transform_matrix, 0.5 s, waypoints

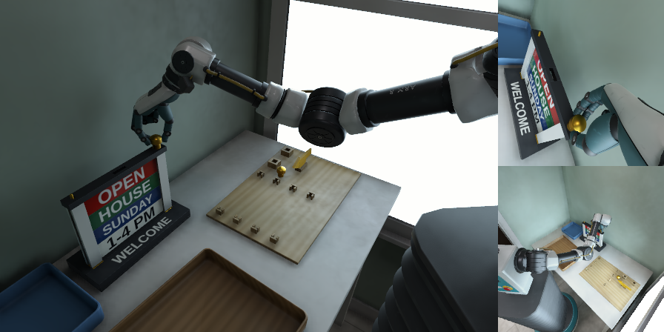R 571 -524 256, 0 0 -100, 100 4 0, 22, tips 14 28 124, 24 65 125, 6 65 124, -10 40 65, -21 39 59. Base. Camera 438 218 698, -11 -81 -58, -99 11 3
matrix: -0.038 0.999 -0.004 0.571 0.999 0.038 0.000 -0.524 0.000 -0.004 -1.000 0.256; gripper: 0.022; thumb: 0.014 0.028 0.124; index: 0.024 0.065 0.125; middle: 0.006 0.065 0.124; ring: -0.010 0.040 0.065; little: -0.021 0.039 0.059
base: 0.000 0.000 0.000

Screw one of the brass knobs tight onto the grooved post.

matrix: 0.828 0.560 -0.003 0.573 0.560 -0.828 0.003 -0.524 0.000 -0.004 -1.000 0.257; gripper: 0.006; thumb: 0.018 0.056 0.114; index: 0.022 0.049 0.120; middle: 0.006 0.052 0.119; ring: -0.010 0.040 0.060; little: -0.020 0.039 0.055
